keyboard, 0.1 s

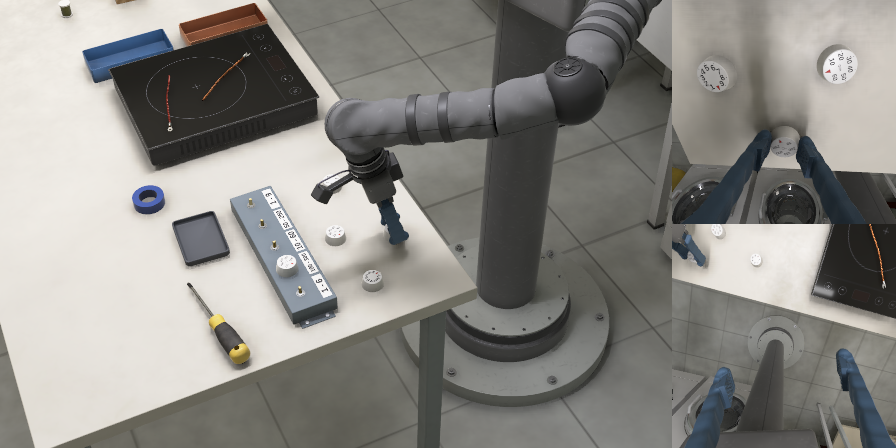R 38 982 1613, 0 100 0, -75 0 67, 124. L 45 1290 1277, 25 97 7, -27 0 96, 32. Camera 1327, -3 71 71, 100 4 0

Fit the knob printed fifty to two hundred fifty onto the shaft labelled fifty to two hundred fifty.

L> a7 r10 w1 e5 x10
